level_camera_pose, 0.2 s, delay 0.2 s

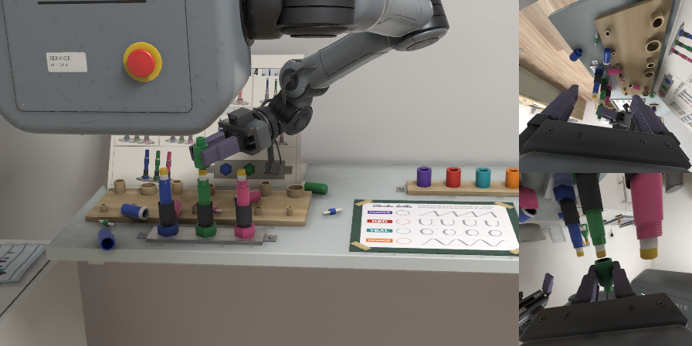R -120 457 1422, -79 19 -59, 60 0 -80, 27. L -320 421 1551, 50 79 -36, 58 0 82, 94. Base. Camera 621, -1 33 94, 100 4 0
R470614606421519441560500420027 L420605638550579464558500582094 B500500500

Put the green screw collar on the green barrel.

R470616606422519441560500420018
